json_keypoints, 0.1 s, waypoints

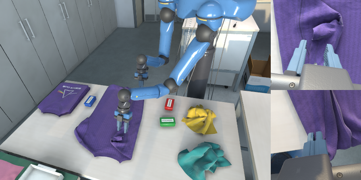R 410 -14 865, 17 20 -97, 77 -64 0, 3. L 673 305 865, 25 23 -94, 67 -74 0, 36. Base. Camera 792 990 1713, -24 -74 -63, -92 37 -8
{"right": {"points": [390.5, -38.5, 980.7, 401.5, -6.8, 864.8, 419.4, -21.7, 864.8]}, "left": {"points": [642.1, 277.4, 977.9, 691.2, 284.7, 865.2, 653.9, 326.0, 865.3]}, "base": [0.0, 0.0, 0.000]}

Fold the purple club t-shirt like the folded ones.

{"right": {"points": [400.4, -20.6, 968.7, 406.0, 7.0, 851.3, 426.5, -10.0, 851.2]}, "left": {"points": [647.2, 283.2, 961.7, 696.8, 290.8, 849.3, 660.5, 331.6, 849.3]}, "base": [-0.1, 0.1, 0.000]}
